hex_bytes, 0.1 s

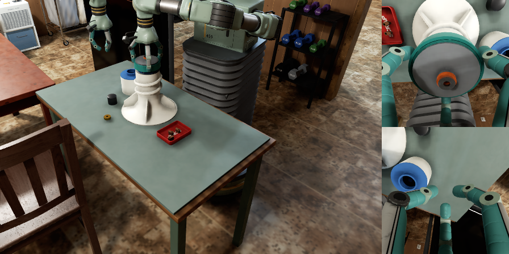R -371 569 1326, 0 100 1, -70 0 71, 27, tips 0 -21 147, 18 11 147, -18 11 147. L -158 554 1159, 0 100 0, -95 0 31, 101, tips 0 60 147, 50 -28 147, -51 -28 147. Base. Camera 1550, 2 61 80, 100 -3 0

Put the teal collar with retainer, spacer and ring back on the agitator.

800800800800800800D0380080080080080080080080080080280282B7F97F8800647800800800800800800800800800800800800
